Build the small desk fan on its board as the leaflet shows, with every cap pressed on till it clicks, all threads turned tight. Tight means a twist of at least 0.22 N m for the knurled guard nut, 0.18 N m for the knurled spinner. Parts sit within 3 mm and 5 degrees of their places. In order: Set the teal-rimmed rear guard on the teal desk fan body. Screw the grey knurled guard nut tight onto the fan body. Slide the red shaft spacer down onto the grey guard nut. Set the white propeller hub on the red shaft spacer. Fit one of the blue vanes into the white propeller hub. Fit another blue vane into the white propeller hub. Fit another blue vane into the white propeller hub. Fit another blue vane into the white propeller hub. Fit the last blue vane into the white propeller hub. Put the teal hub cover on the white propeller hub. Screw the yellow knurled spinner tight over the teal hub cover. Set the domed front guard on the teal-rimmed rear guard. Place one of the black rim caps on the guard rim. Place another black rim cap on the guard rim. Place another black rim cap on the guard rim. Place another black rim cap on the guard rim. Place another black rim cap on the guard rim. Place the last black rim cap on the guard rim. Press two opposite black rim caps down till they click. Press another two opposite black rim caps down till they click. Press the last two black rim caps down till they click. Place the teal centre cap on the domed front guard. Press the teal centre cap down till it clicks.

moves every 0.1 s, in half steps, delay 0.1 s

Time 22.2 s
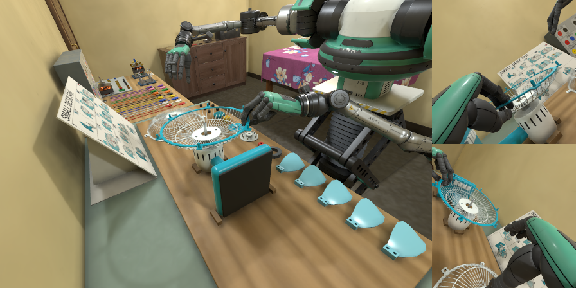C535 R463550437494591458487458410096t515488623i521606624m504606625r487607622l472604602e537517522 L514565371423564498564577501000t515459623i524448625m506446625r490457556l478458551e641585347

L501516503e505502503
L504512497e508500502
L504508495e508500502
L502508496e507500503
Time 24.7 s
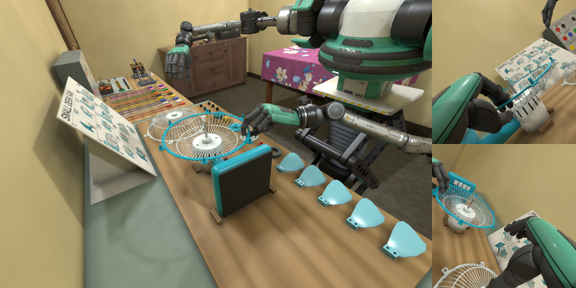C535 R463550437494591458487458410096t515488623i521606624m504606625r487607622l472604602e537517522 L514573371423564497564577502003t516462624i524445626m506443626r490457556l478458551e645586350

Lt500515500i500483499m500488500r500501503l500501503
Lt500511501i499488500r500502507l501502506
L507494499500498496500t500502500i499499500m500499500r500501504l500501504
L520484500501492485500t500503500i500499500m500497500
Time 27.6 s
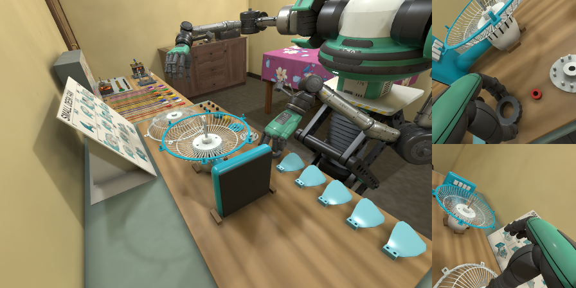C535 R463550437494591458487458410096t515488623i521606624m504606625r487607622l472604602e537517522 L535597378499600500587501549049t515486624i524423626m506421625r490460566l478461559e629587361

Lm500505500
Lm500506500
hold
Lm500506500
Lm500506499
Lm500506499
Lt500498500i500501500m500502499
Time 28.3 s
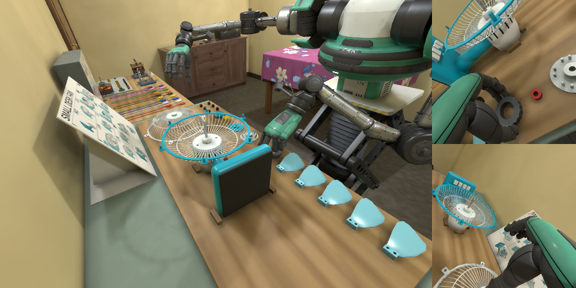C535 R463550437494591458487458410096t515488623i521606624m504606625r487607622l472604602e537517522 L535597378499600500587501549048t515487624i524423625m506424626r490460566l478461559e628587361

Lt500491500i500504500m500504499r500500499l501500499
Lt501484498i499507499m500507498r500500497l501500497
Lt501482497i499509498m499509497
Lm499510497r500500497l501500497
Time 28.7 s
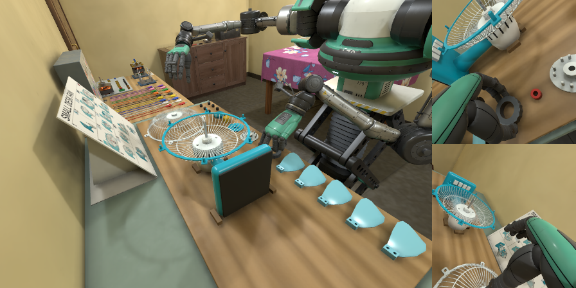C535 R463550437494591458487458410096t515488623i521606624m504606625r487607622l472604602e537517522 L536597378499600500587501549044t515484624i524424625m507425625r490460564l479461557e629587361

Lt500483497i499510498m500511497r500500497l500500498e490492469
Lm500511498r500500497l500500498e479482433
L500500500r500500497l500500498e470472413
Lm500510498r500500497l500499498e466466413
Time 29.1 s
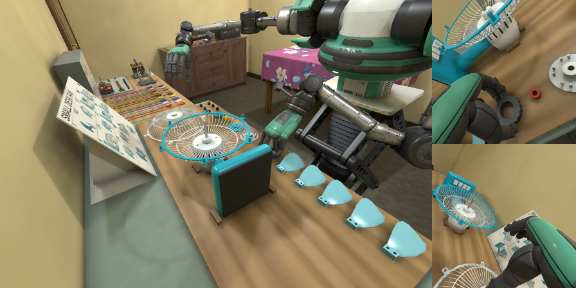C535 R463550437494591458487458410096t515488623i521606624m504606625r487607622l472604602e537517522 L536597378499600500587501549043t516483624i524425625m506426625r490460561l479460555e627586355

Le466460418
L501500498i499509499r500499498l500499498e464456421
Le463450428
Le463446434
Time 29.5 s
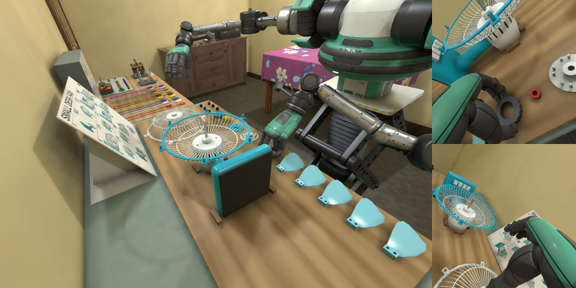C535 R463550437494591458487458410096t515488623i521606624m504606625r487607622l472604602e537517522 L536597378499600500587501549043t515484624i524425625m506427625r491460558l479459552e619578338

Lr499499499l500499499e464440441
Le464438445
Le463434452
Lr500498499e463432456
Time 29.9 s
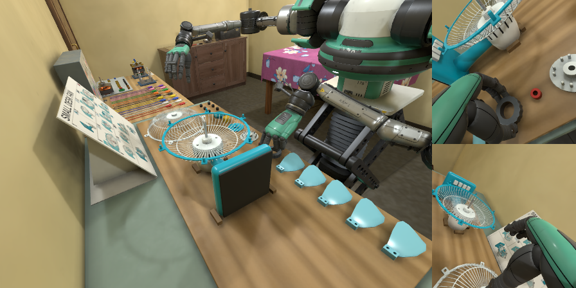C535 R463550437494591458487458410096t515488623i521606624m504606625r487607622l472604602e537517522 L536597378500600500587501549043t515484624i524425625m506427625r490459557l478458551e612566325

Le462428462
Le462426469
Le464424474
Le463422480
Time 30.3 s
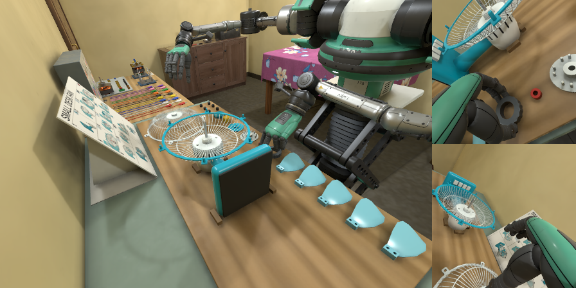C535 R463550437494591458487458410096t515488623i521606624m504606625r487607622l472604602e537517522 L536597378500600500587501549043t515484624i524425625m506427625r490457556l478458551e604551318

Le464420487
Le464418492
Le465416499
L498500499e464414505
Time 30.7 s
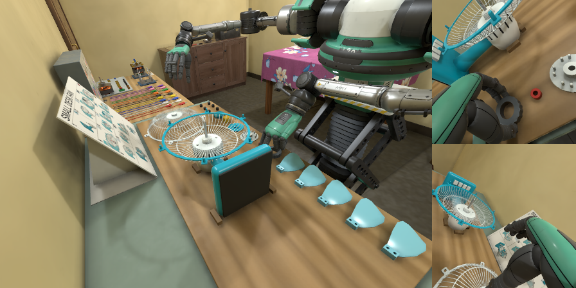C535 R463550437494591458487458410096t515488623i521606624m504606625r487607622l472604602e537517522 L536597378500600500587500549043t515484624i524425625m506427625r490457556l478458551e596535315

R500498500 L499486497501498498500e474424508
L499458497500496500500e488442503
L497420501500492500500e499454497
L497388501500484500500e497446501
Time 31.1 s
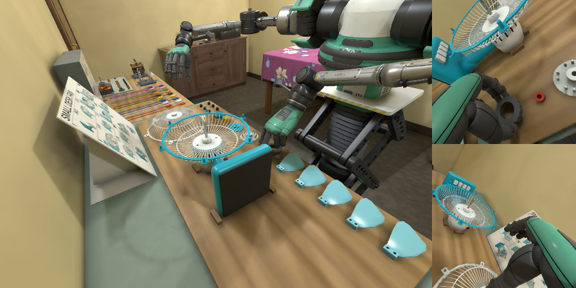C535 R463550437494591458487458410096t515488623i521606624m504606625r487607622l472604602e537517522 L536592378500600500586500551043t515484624i524425625m506427626r490457556l478458551e591520316

L487368499500478500500e494428508
L470368497500476500500e491426515
L445378494501474498500
L417398490499472497500
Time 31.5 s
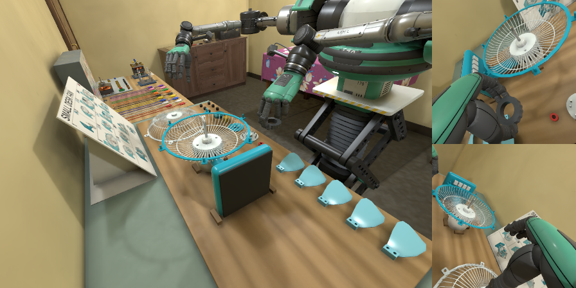C535 R463550437494591458487458410096t515488623i521606624m504606625r487607622l472604602e537517522 L533569377499600500579500562043t515484624i524425625m506427626r490457556l478458551e590507317

L392428485498472499500
L373460483500474500500
L365484481499476502500e446502572
L363500480499478502500e445504585
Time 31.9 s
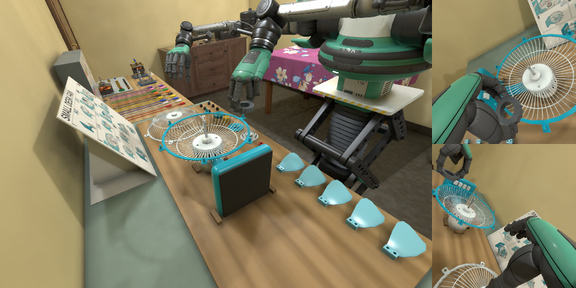C535 R463550437494591458487458410096t515488623i521606624m504606625r487607622l472604602e537517522 L509553374501600501564499577043t515484624i524425625m506427626r490457556l478458551e582502327

L376508482498480504500
L403518485498482504500
L438520491498488504500
L472514494498494504500t499482497m500509498
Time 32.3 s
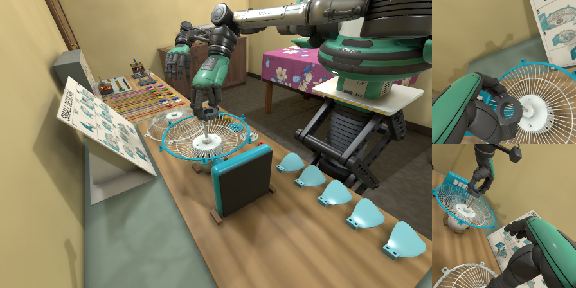C535 R463550437494591458487458410096t515488623i521606624m504606625r487607622l472604602e537517522 L486555371501600500552499585043t515484624i524425625m506427626r490457556l478458551e572504344

L493504497
L501500498499500502500
hold
L500510500e499516497
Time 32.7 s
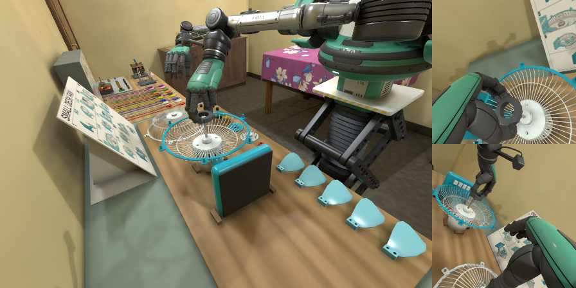C535 R463550437494591458487458410096t515488623i521606624m504606625r487607622l472604602e537517522 L484556371500600500551500586043t514484624i524425625m506426626r490457556l478458551e570506348

L499526502e496532498
L501544503e496540498
L502554501
L502552501
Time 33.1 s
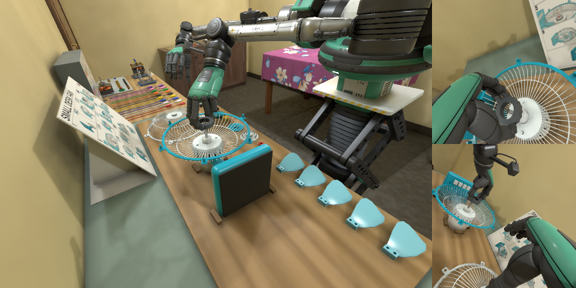C535 R463550437494591458487458410096t515488623i521606624m504606625r487607622l472604602e537517522 L484562371500600500551500586043t514484624i524425625m506426626r490457556l478458551e570511347

L503542499t502482497
L500528500
hold
L500502500
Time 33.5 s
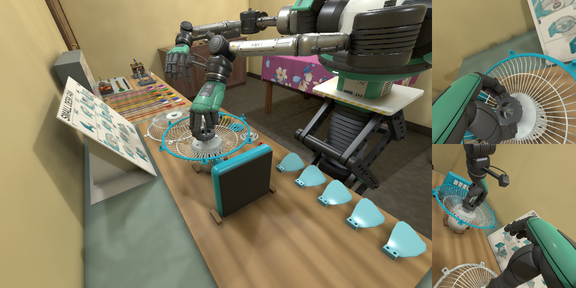C535 R463550437494591458487458410096t515488623i521606624m504606625r487607622l472604602e537517522 L484570371500600500551500586043t514484624i524425625m506426626r490457556l478458551e570516347

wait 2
L502500501499500497500
L501500503497500496500
L501502503497500496500
L500506500
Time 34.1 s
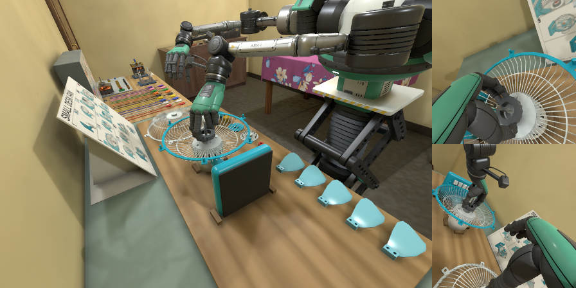C535 R463550437494591458487458410096t515488623i521606624m504606625r487607622l472604602e537517522 L484570371501600499551500586043t515484624i524425625m506426626r490457556l478458551e570516348

L500510500
L500512500
hold
hold
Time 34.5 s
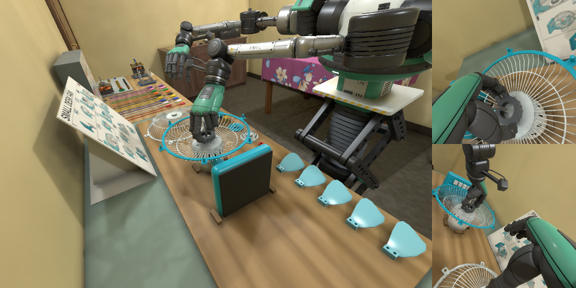C535 R463550437494591458487458410096t515488623i521606624m504606625r487607622l472604602e537517522 L484572371502600498551500586043t515484624i524425625m506426626r490457556l478458551e569517349

hold
L502502501
L502504501500506500500
L499504502501540498500e517520459
L499504502501578498500
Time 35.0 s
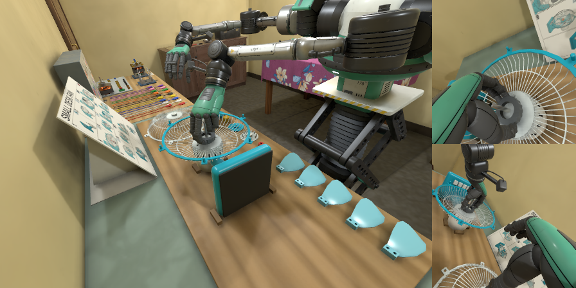C535 R463550437494591458487458410096t515488623i521606624m504606625r487607622l472604602e537517522 L484573371502600498552500585043t515483624i524425625m506426626r490457556l478458551e570517348

L500504500503600499500
L500504500502606501500
L501506503502606501500
L501506503503604499500e535512448
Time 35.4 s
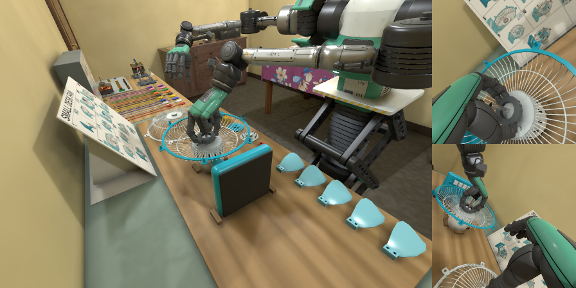C535 R464550437494591458487458410096t515488623i521606624m504606625r487607622l472604602e537517522 L484573371502600497588500548043t515483624i523425625m506427626r490457556l478458551e577520333

L501506503503600499500
L501506503503598499500
L502506501502596501500
L502506501502594501500
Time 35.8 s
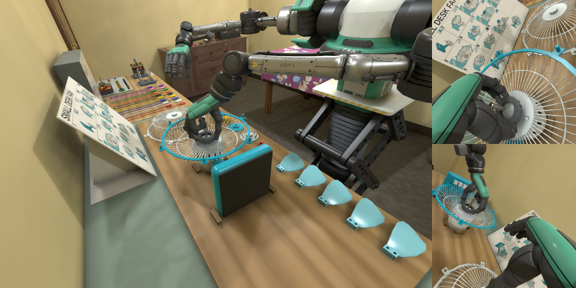C535 R463550437494591458487458410096t515488623i521606624m504606625r487607622l472604602e537517522 L484573371500600497595500470043t514483624i523425625m506427626r490457556l478458551e582523326

L503506504502572501500
L503504504503538499500
L502504501501512498500
hold
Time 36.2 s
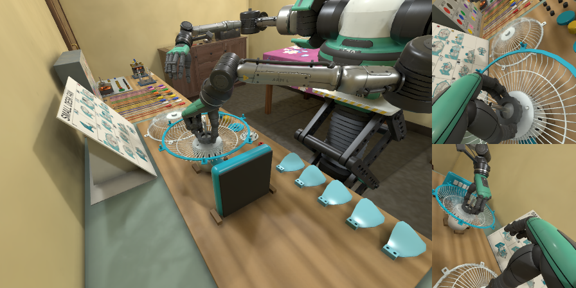C535 R463550437494591458487458410096t515488623i521606624m504606625r487607622l472604602e537517522 L484573371497600498571501430043t514484624i523425625m506427626r490457556l478458551e580527329

Lt503483497
Lt501492499i500504499m500504499
L502506501t499500500i500499500m500500501
Lt500501500m500499500
L502506501t500501500i500498500m500498500
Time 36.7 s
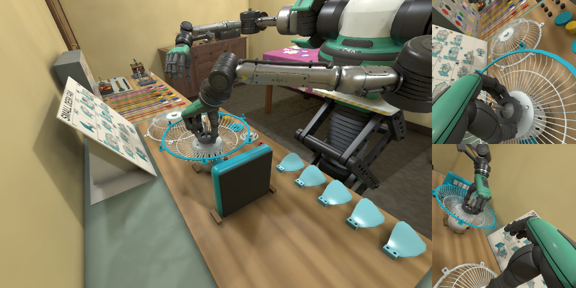C535 R463550437494591458487458410096t515488623i521606624m504606625r487607622l472604602e537517522 L484573371498600499570500428044t514485624i524425625m506426626r490457556l478458551e580527329

L502502501503494504500t500502500i500498500m500498499
L499494502511486510500t500503500i500497500m500497500
L495486502519474520500t501508500i500492500m500490500r500501502l500500502e534510461
L492480503526464530500t502514500i500487500m500485500r500502506l500501504
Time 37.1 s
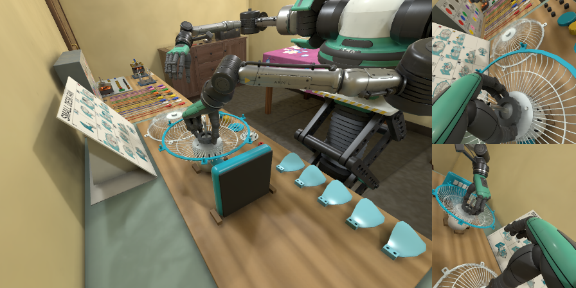C535 R463550437494591458487458410096t515488623i521606624m504606625r487607622l472604602e537517522 L483573371495600501573504432050t513488624i524422625m506423626r490457556l478458551e582529327

L494478504526460534500t503520499i500484500m500483499r500501504l501502506
L496480505524464533500t503522497i500483500m500483499l500501503
L483486503516476523500t501513498i500485499m500485500r500502503l500500502
L464496496508490511500t499503500r500502504l500500502
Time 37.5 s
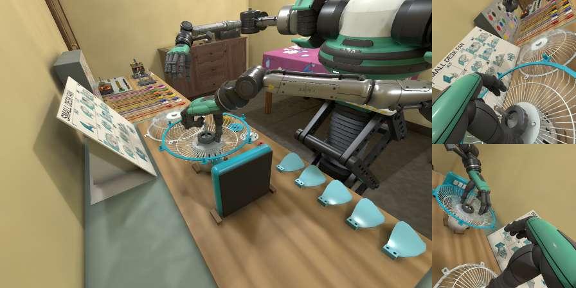C535 R464550437494591458487458410096t515488623i521606624m504606625r487607622l472604602e537517522 L481569373471595514583532455092t516510623i524403626m506404625r490459561l478460556e591532318

L449502496
L446502497r500500502
L451500510t500492503l500500501
L459500525t503489505r500499501
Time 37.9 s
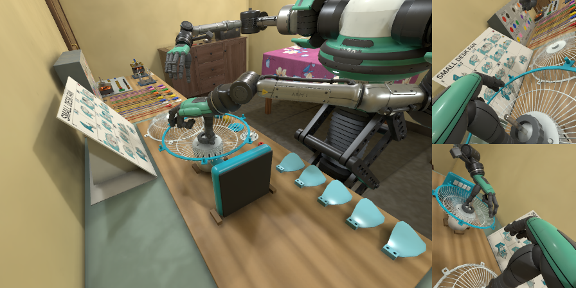C535 R464550437494591458487458410096t515488623i521606624m504606625r487607622l472604602e537517522 L474568372467593516584537460096t514520620i524394624m506394626r490461564l478460558e587533323

L473500538t507488505r500499501l501501501
L490500549t511490504l501501501
L508500548t514495503e494492504
L525500541t514502501
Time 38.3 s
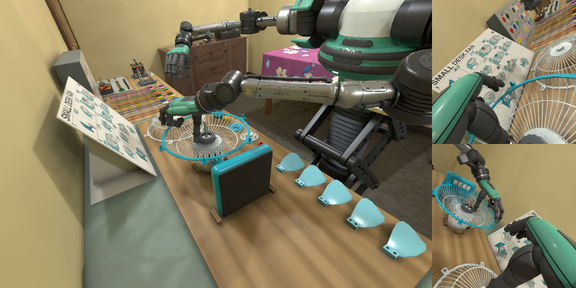C535 R463550437494591459487458410096t515488623i521606624m504606625r487607622l472604602e537517522 L466568377466593516583537459096t507505624i524394624m506394626r490460566l479461559e581533329

L536500521t510506499
L541500506t505508498
L540500490t501509497
L535500477t497510497
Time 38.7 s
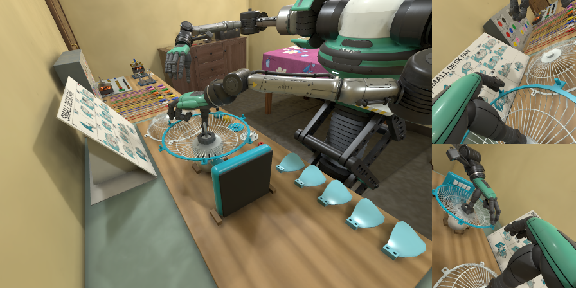C535 R463550437494591458487458410096t515488623i521606624m504606625r487607622l472604602e537517522 L472568383466593516583538460095t523504625i524394624m506394626r490460566l479461560e584532326

L522500466t494509497
L510500460t493508498
L493500459t491505498
L478500461t490501499
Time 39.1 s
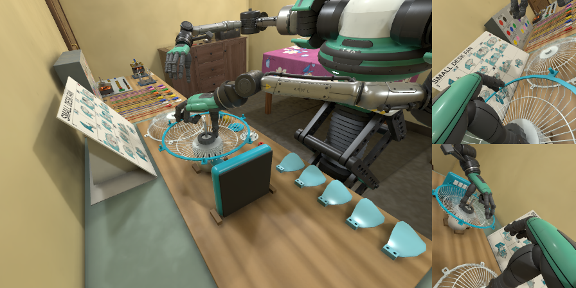C535 R464550437494591458487458410096t515488623i521606624m504606625r487607622l472604602e537517522 L477568377466593516584538460096t524515622i524394624m506394626r490460566l479461560e589533320

L465500475t491496501
L459500489t492492503
L458500509t495490504
L462500524t500488505
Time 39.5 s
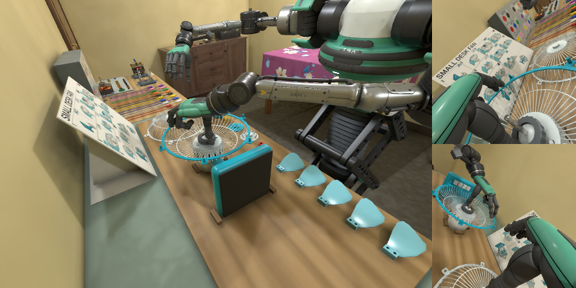C535 R464550437494591459487458410096t515488623i521606624m504606625r487607622l472604602e537517522 L472568371467593516584537460096t511522619i524394624m506394626r490460566l479461560e586532323

L475498539t504489505e474492532
L490498546t509490504e484490521
L507498545t513495503
L524498542t515501502
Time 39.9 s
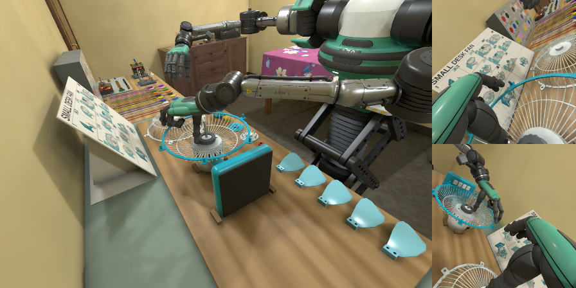C535 R463550437494591458487458410096t515488623i521606624m504606625r487607622l472604602e537516522 L466569376466593516584537459096t503506623i524394624m506394626r490460566l479461560e581531329

L535496525t515508499
L540498510t510510498
L539500492t505512497
L535500477t500512497
